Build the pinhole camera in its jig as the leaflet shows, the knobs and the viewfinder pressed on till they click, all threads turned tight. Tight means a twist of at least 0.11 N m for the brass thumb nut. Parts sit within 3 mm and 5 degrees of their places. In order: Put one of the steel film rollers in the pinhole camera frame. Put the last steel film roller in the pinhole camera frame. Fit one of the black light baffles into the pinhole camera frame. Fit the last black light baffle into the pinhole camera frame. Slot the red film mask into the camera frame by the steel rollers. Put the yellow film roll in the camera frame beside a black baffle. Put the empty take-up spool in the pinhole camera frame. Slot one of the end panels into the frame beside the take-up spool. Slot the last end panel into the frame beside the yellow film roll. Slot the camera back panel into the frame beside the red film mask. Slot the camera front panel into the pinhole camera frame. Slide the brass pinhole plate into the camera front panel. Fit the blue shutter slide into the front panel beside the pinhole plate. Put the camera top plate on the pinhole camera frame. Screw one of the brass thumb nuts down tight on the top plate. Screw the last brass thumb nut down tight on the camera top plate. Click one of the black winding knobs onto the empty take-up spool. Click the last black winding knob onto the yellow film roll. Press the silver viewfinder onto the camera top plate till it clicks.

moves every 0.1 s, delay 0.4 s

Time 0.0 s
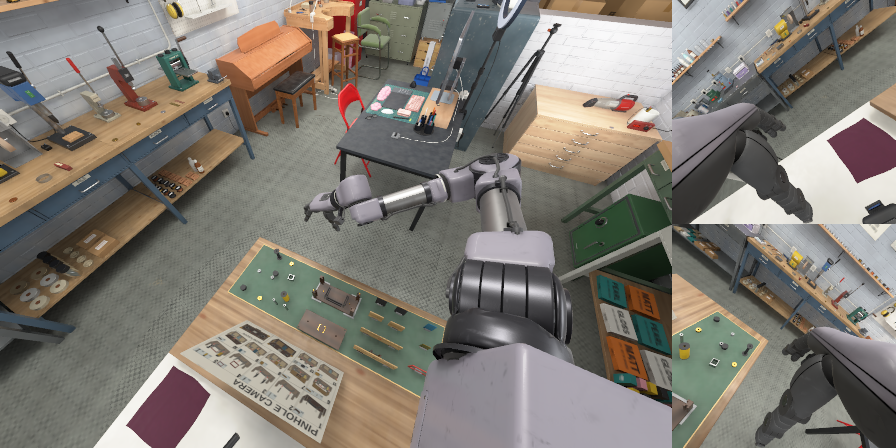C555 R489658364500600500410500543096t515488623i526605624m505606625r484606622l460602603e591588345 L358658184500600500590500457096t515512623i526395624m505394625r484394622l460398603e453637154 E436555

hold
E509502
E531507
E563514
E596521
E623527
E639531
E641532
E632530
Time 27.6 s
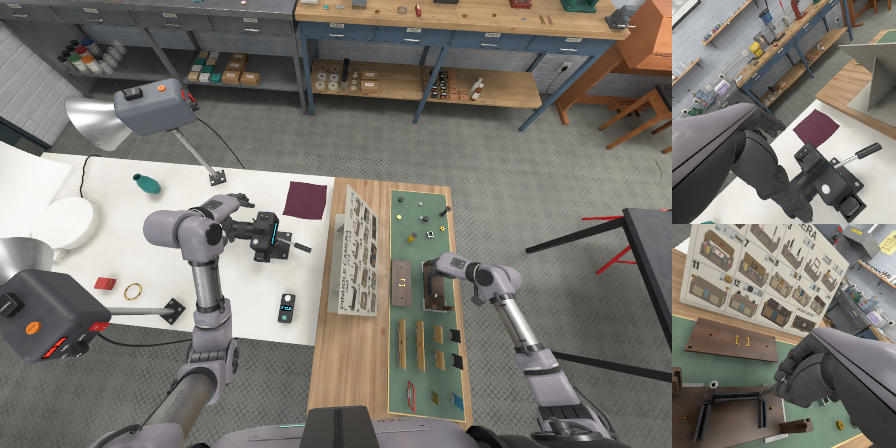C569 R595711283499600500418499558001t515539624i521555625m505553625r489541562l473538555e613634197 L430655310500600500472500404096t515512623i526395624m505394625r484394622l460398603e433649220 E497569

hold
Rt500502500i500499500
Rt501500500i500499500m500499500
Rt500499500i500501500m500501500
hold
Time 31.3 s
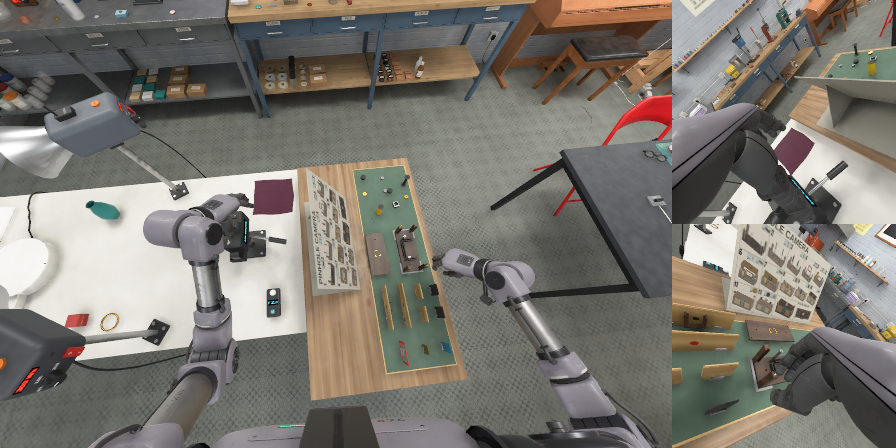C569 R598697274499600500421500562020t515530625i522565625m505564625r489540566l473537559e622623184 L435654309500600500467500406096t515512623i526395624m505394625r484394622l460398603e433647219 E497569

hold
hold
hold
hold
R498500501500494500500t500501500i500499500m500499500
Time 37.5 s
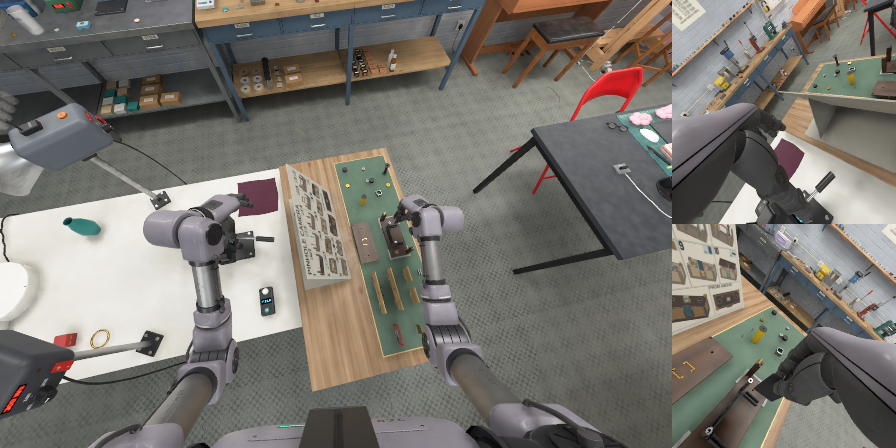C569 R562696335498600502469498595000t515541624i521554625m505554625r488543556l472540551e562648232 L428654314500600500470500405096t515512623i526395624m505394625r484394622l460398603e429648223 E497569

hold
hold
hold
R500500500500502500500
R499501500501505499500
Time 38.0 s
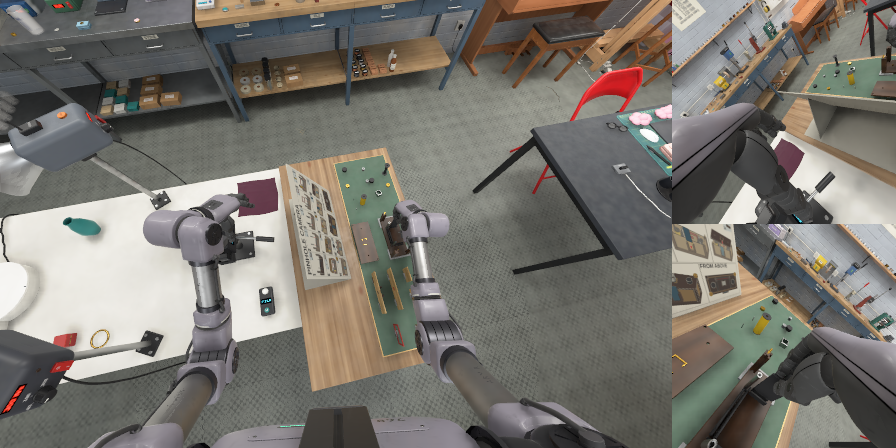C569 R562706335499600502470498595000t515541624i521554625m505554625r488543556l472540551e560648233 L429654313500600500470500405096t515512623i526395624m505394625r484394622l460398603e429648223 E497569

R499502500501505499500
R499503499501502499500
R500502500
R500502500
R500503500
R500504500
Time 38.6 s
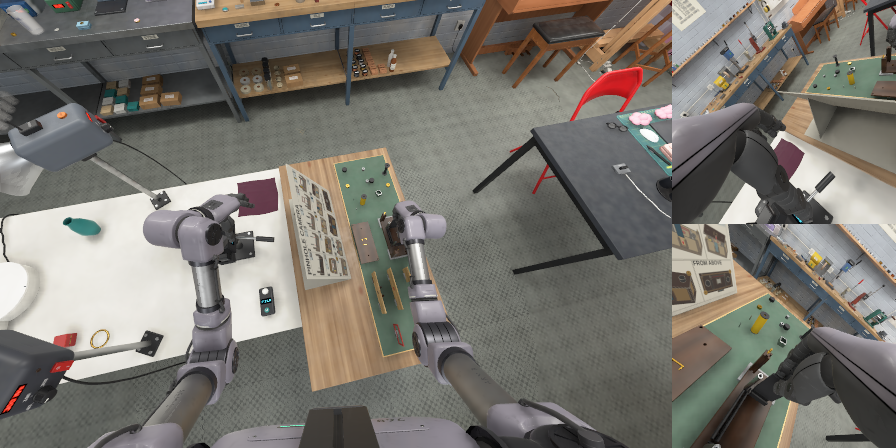C569 R562707335501600503475497597000t515541624i521554625m505554625r488543556l472540551e558649232 L428654313500600500470500405096t515512623i526395624m505394625r484394622l460398603e429648223 E497569

R500505500
R500505501
R500506500
R500506500
R500506499
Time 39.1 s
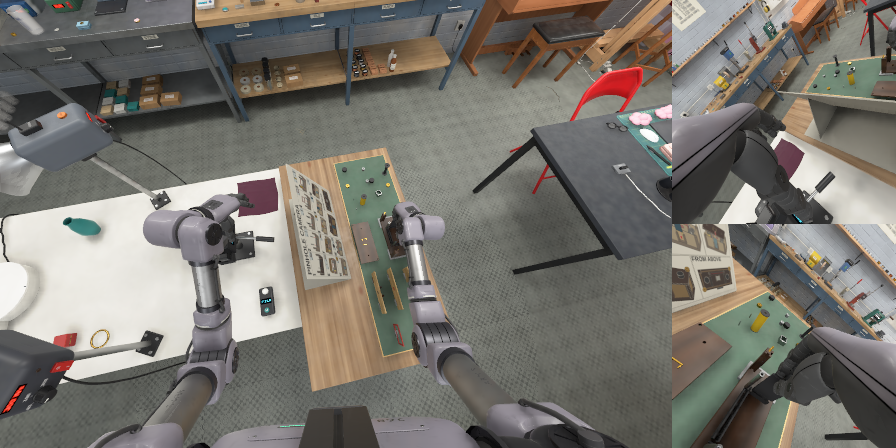C569 R562709335501600503475497597000t515541624i521554625m505554625r488543556l472540551e558649232 L429654313500600500470500405096t515512623i526395624m505394625r484394622l460398603e429648223 E497569

R500505500
R500505500
hold
R500500499
R500500499
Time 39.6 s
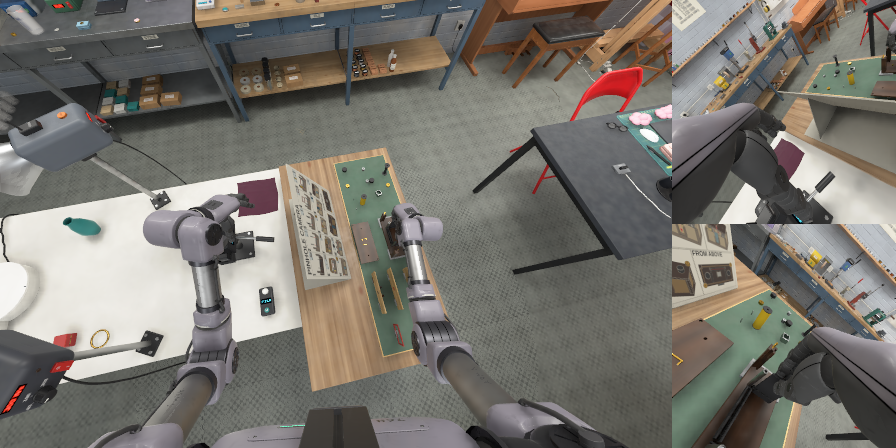C569 R562712335501600504475497597000t515541624i521554625m505554625r488543556l472540551e558648232 L429654314500600500470500405096t515512623i526395624m505394625r484394622l460398603e429648223 E497569

hold
hold
hold
hold
Rt501507497i500495498m500497499
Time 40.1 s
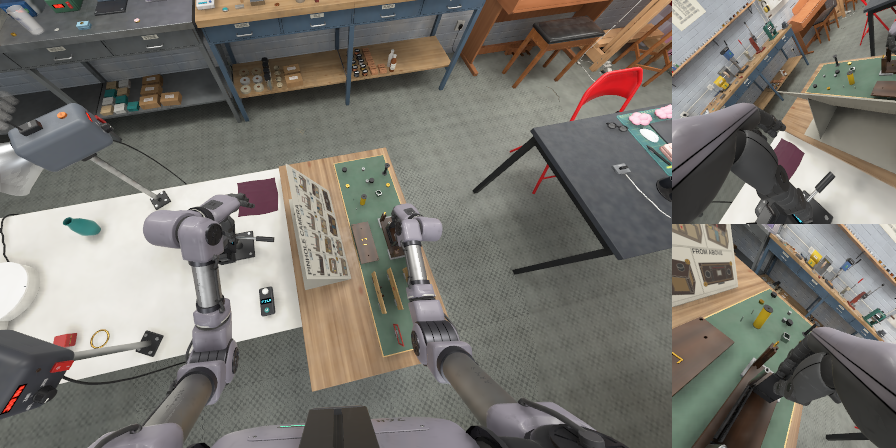C569 R562712335501600504475497597000t515541624i521554625m505554625r488543556l472540551e558648233 L429654313500600500470500405096t515512623i526395624m505394625r484394622l460398603e429648223 E497569

Rt500502500i500499500m500499500
R499500500t500499500i500501500m500501500
hold
Rt500499500i500501500m500501500
Ri500501500m500501500
Rt500496500i500504500m500504500
Rt500492500i501507500m500508500r500498504l500499503
Rr500499505l501498505
Rr500499505l501498506
Rr500499505l500499505
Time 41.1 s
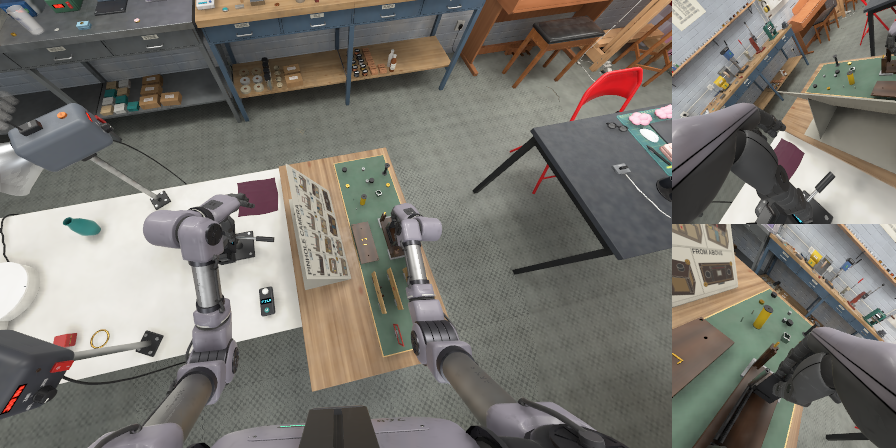C569 R561712335501600504475497597004t515538625i521557626m505556625r488543556l472540551e558648233 L429654313500600500470500405096t515512623i526395624m505394625r484394622l460398603e429648223 E497569

Rr500499505l500500504
R500497500r500499504
R500489500
R501480497500502500500
R504472492500506500500
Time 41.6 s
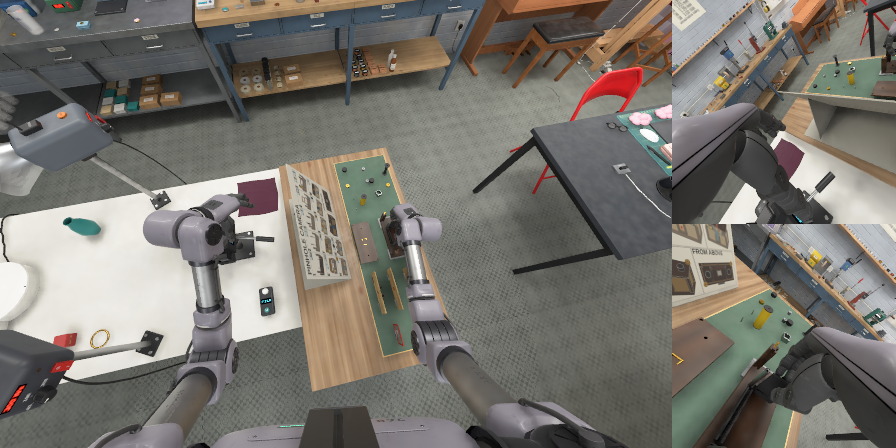C569 R561712335501600504475497597018t515531625i522563626m505563625r489541564l473538558e558648233 L429654313500600500470500405096t515512623i526395624m505394625r484394622l460398603e429648223 E497569

R507472482500511500500
R512482468500519500500
R517494457500527500500
R519500452500530500500
R519500452501531500500
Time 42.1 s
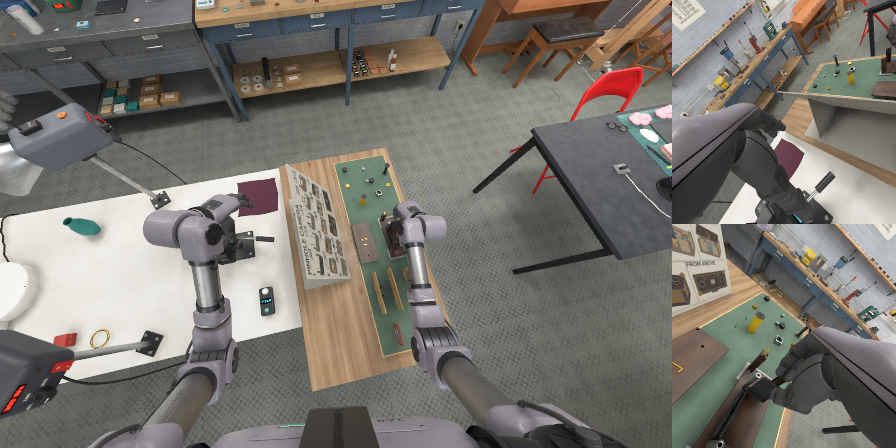C569 R563701331501600504484496599018t515531625i522563626m505564625r489540566l473538559e557650226 L429654314500600500470500405096t515512623i526395624m505394625r484394622l460398603e429648223 E497569

R519500452501531500500
R519501452500531500500
R519501452500531500500
R519501452500531499500
R519502452500530499500
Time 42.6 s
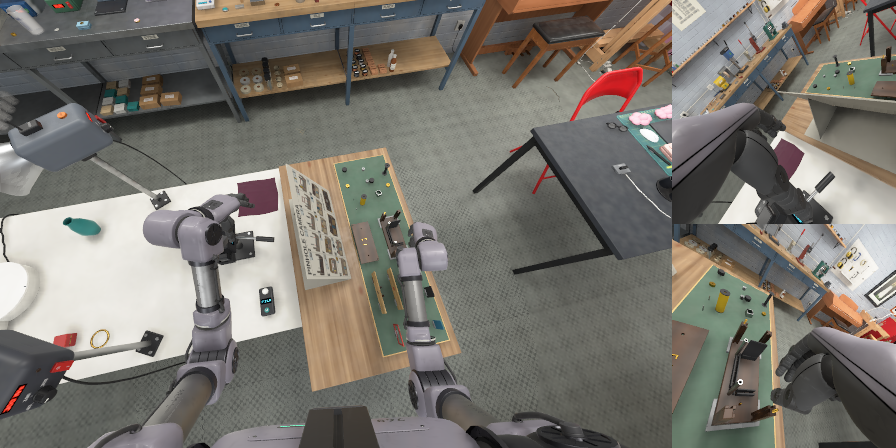C569 R572699307503600504536495593018t515531625i522563626m505564625r489540566l473538559e553651202 L429654313500600500470500405096t515512623i526395624m505394625r484394622l460398603e429648223 E497569

R518502453500530500500
R519502452500531500500
R517505457500528499500
R513514469500520499500
R508521481500513499500
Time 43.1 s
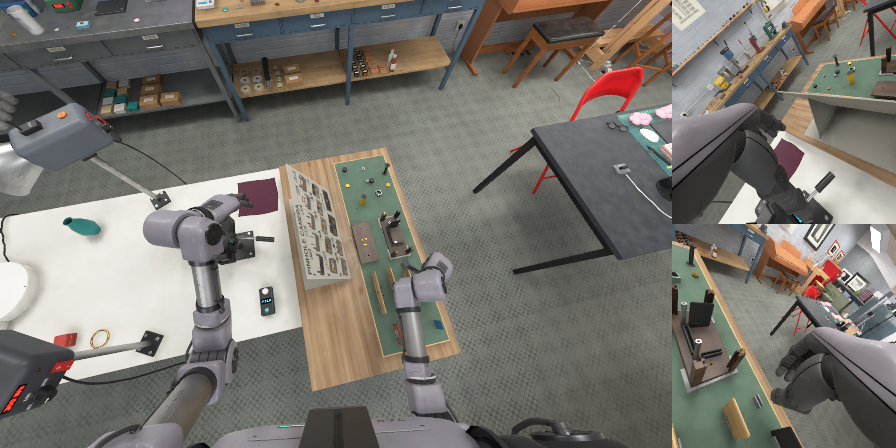C569 R582699282504600503580495560018t515531625i522563626m505564625r489540566l473538559e551648184 L429654314500600500470500405096t515512623i526395624m505394625r484394622l460398603e429648223 E497569

R504521490
R501515497499502500500
R500508499
hold
hold
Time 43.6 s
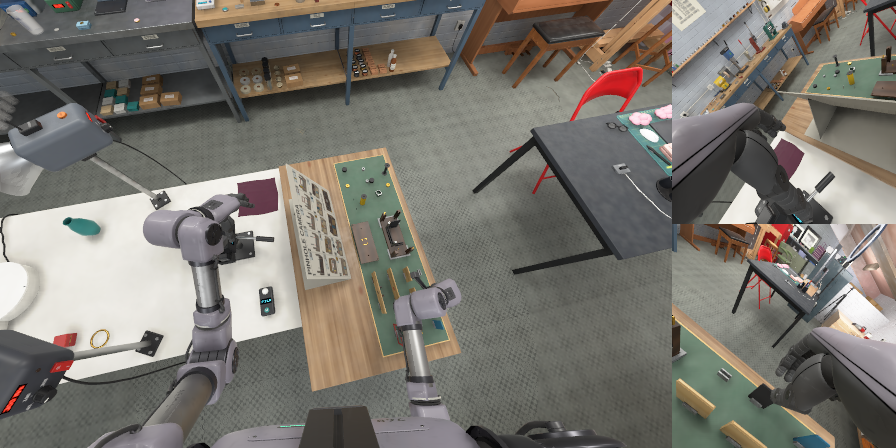C569 R588706267506600502595494530018t515531625i522563626m505564625r489540566l473538559e552646178 L429654313500600500470500405096t515512623i526395624m505394625r484394622l460398603e429648223 E497569

R501508500
R503515501500499500500
R503516501
R501513500
R500507500
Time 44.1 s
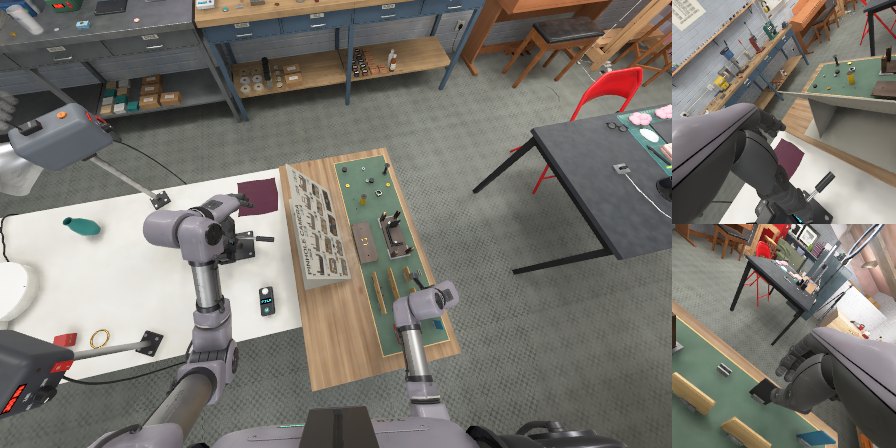C569 R588710266505600501595494530018t515531625i522563626m505564625r489540566l473538559e553646179 L429654313500600500470500405096t515512623i526395624m505394625r484394622l460398603e429648223 E497569

hold
R500500500
hold
Rt500503500i500497500m500499500
Rt500506500i499494500m500495500
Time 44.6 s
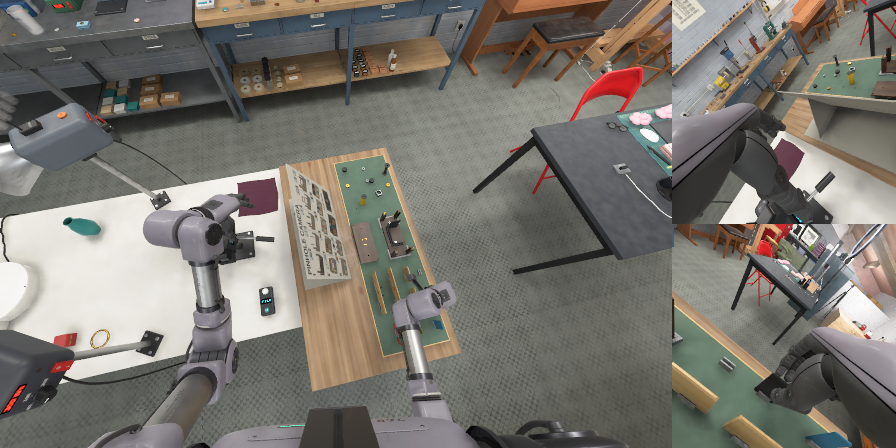C569 R589715267505600502595494531018t515531625i522563626m505564625r489540566l473538559e554647180 L429654313500600500470500405096t515512623i526395624m505394625r484394622l460398603e429648223 E497569

Rt500506499
Rt500506499i499493499m500495500
Rt500505500i499493500m500495500
Rm500495500
Rt500499500m500495500
Ri500499499m500495500
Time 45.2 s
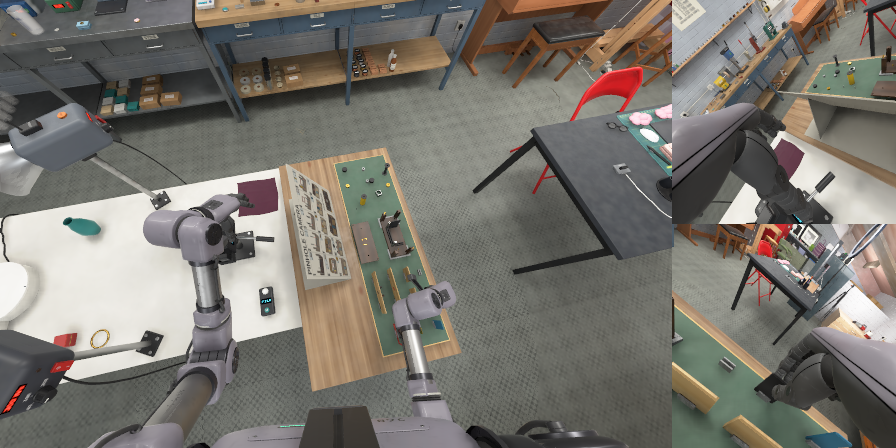C569 R589715267505600502595494531006t515537624i521557626m505559625r489540566l473538559e554647180 L429654313500600500470500405096t515512623i526395624m505394625r484394622l460398603e429648223 E497569

Rt501507498i500495498m500499499
Rt501512497i499494498m500499498r500500498l500500498
R500499500t501516496i499492498m500498498r500500497
R500490500t501513496m500496498l500500497
R500478500i499490497r500500497
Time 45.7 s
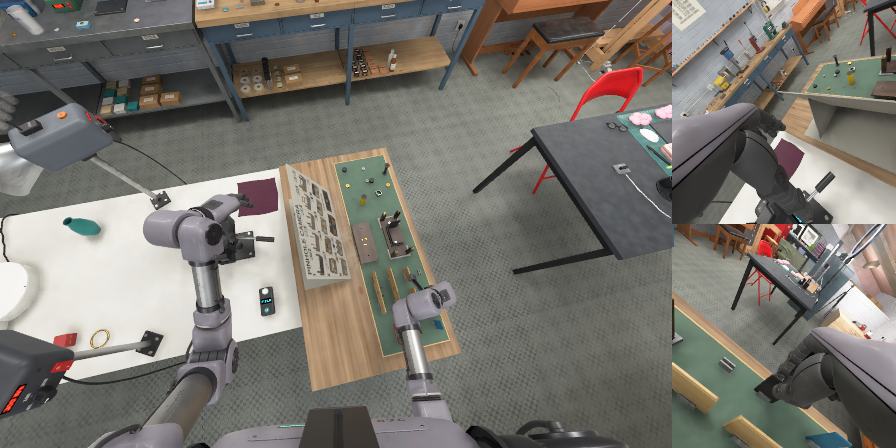C569 R589715267505600502595494531001t515537624i521553626m505552625r489540566l473538559e554647180 L429654313500600500470500405096t515512623i526395624m505394625r484394622l460398603e429648223 E497569

R500466501i499490496r500500497l500500498
R500457502500499499500l500500498
R497453507500494499500i499492497r500500497l500500498
R493456514500487500500
R488472524500478500500r500501497l500501498
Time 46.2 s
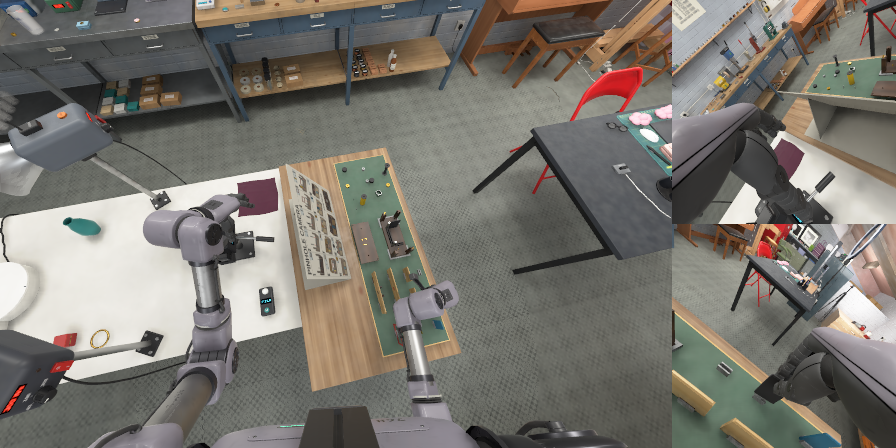C569 R589707267505600502595494531000t514540625i521553626m505554625r489541561l473538556e553646178 L429654313500600500470500405096t515512623i526395624m505394625r484394622l460398603e429648223 E497569

R485489532500470500500
R483498535500467500500
R484499536500467500500t502512496r500501499l500501498
R484500536501467500500
R483500536501467501500
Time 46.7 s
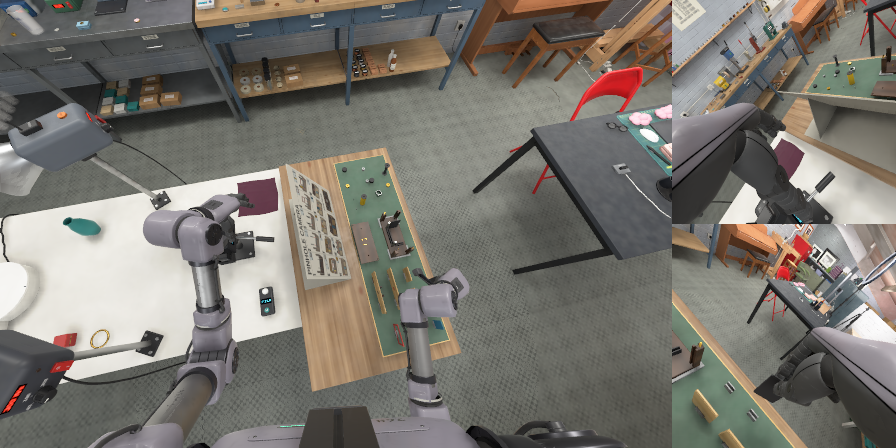C569 R584689276505600503581494558000t514540625i521553626m505554625r488541557l473539553e551647180 L429654313500600500470500405096t515512623i526395624m505394625r484394622l460398603e429648223 E497569

R483501535500467501500
R484500535500467501500
R484500535501467501500
R484502535501467501500
R485511534500469501500
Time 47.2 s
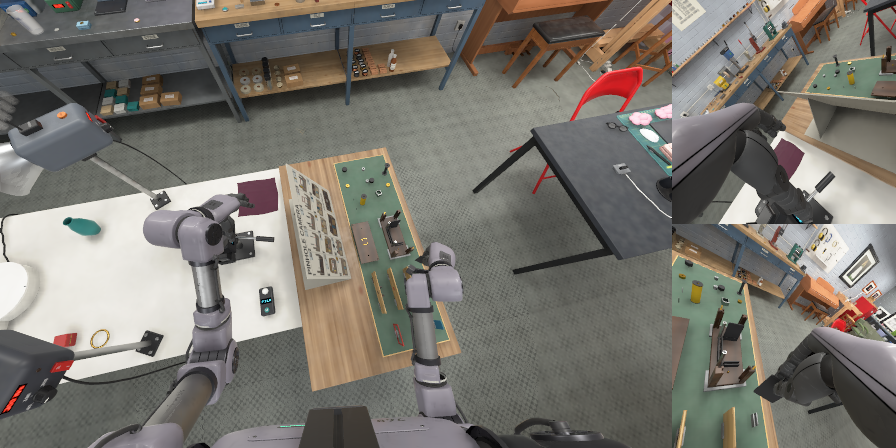C569 R575689296503600505533494594000t514540625i521553626m505554625r488542556l472540551e557650190 L429654313500600500470500405096t515512623i526395624m505394625r484394622l460398603e429648223 E497569

R487521530500473501500
R491531519500483501500
R497535507500493500500
R499531500
R500521500
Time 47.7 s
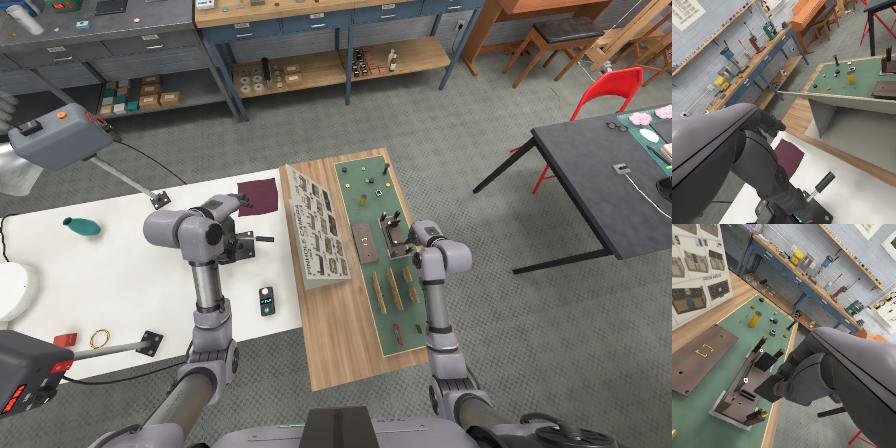C569 R567693314499600506476494597000t514540625i521553626m505554625r488542556l472540551e567651208 L429654313500600500470500405096t515512623i526395624m505394625r484394622l460398603e429648223 E497569

R500511500
hold
hold
hold
R500500500500501501500
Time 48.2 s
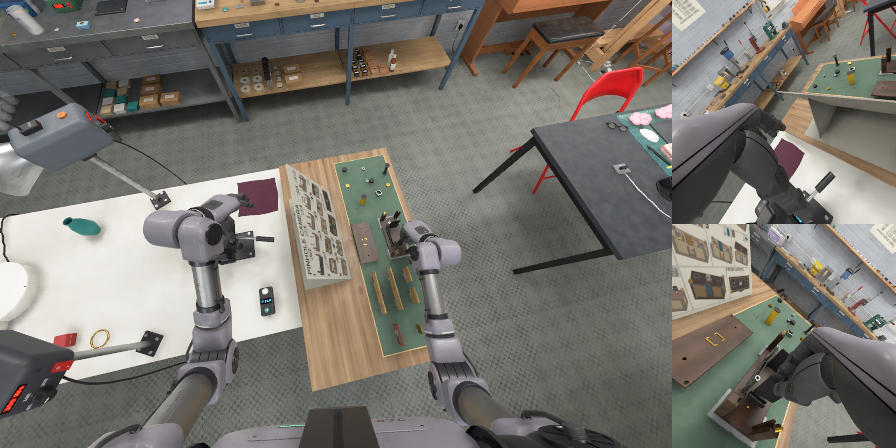C569 R566706315499600506470494595000t514540625i521553626m505554625r488542556l472540551e566651211 L429654313500600500470500405096t515512623i526395624m505394625r484394622l460398603e429648223 E497569

R500501499501506501500
R500502499501510502500
R499502499501508501500
R500502500
R500502500t503512496r500501499
R500502500
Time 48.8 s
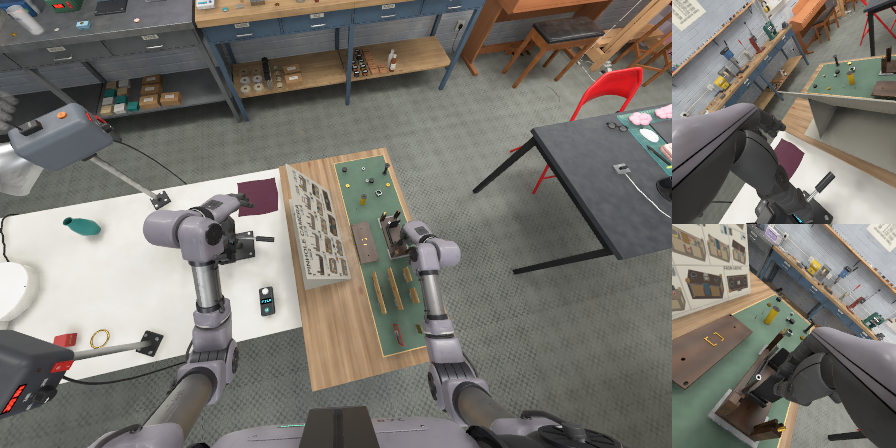C569 R566707315498600507476493597000t514540625i521553626m505554625r488542556l472540551e564651209 L429654313500600500470500405096t515512623i526395624m505394625r484394622l460398603e429648223 E497569

R500503500
R500505500
R500506500
R500506500
R500506500
